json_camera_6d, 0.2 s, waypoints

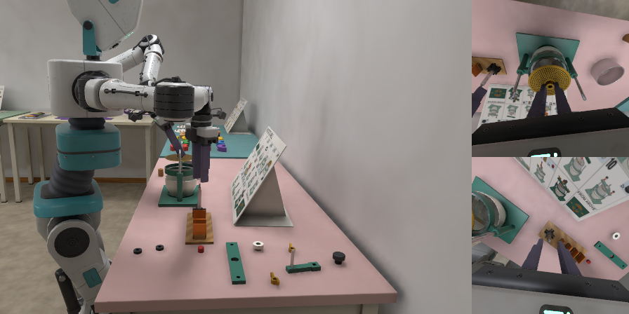R -114 63 1159, -3 97 22, 58 20 -79, 38. L -207 -16 1355, 41 84 36, -36 -22 91, 20. Base. Camera 474, 4 -97 -23
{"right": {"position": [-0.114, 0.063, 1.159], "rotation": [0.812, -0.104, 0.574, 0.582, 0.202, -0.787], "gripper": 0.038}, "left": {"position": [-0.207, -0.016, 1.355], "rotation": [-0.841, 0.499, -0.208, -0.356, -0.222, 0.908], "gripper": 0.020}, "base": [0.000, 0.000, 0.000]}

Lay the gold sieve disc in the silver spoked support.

{"right": {"position": [-0.113, 0.063, 1.159], "rotation": [0.812, -0.104, 0.574, 0.582, 0.202, -0.787], "gripper": 0.038}, "left": {"position": [-0.207, -0.012, 1.356], "rotation": [-0.841, 0.500, -0.208, -0.356, -0.222, 0.908], "gripper": 0.010}, "base": [0.000, 0.000, 0.000]}
